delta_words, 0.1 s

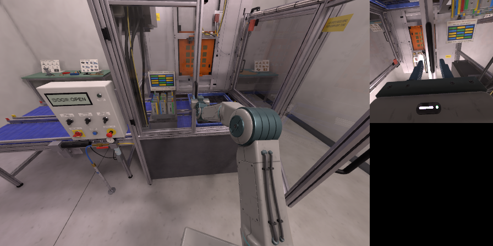R 86 345 788, -8 -1 100, -100 0 -8, 42. Base. Head 16 35. Camera 1615, 0 58 81, 100 0 0

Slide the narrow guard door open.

R away 11 B500500500 E500500
